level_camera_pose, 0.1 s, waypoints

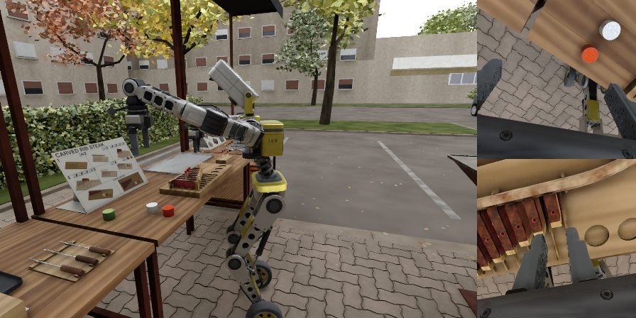R -250 337 1491, -3 100 0, 29 1 96, 22. L -350 195 907, 0 100 0, -4 0 100, 110. Base. Camera 518, 0 26 97, 100 1 0
R437584623497600500529501596022 L412549477500600500496500600110 B500500500

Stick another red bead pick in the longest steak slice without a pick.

R439585639497600500529500596022
